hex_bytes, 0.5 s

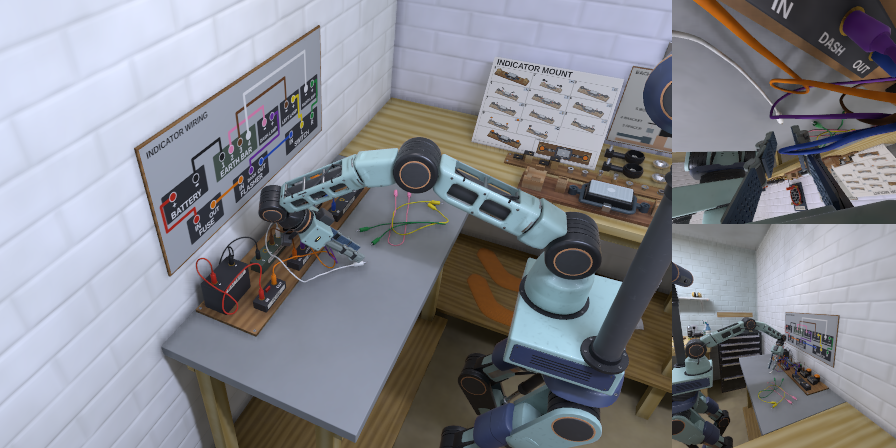R 49 954 1057, 69 70 20, -28 0 96, 28. Base. Camera 1009, 0 63 77, 100 0 0

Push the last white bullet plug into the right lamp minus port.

8EA7F08DC817828828D4F800800800
